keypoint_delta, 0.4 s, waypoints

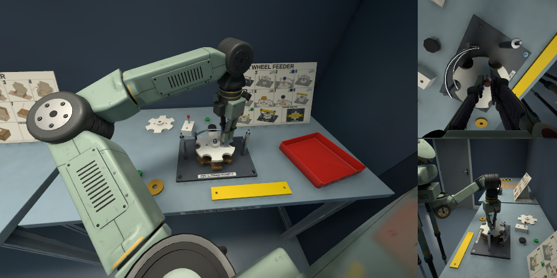R 60 330 374, 0 100 0, 57 0 -82, 13. Base. Head -25 43. Camera 461, 0 69 73, 100 0 0

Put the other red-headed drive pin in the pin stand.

R497440503507500488495500510
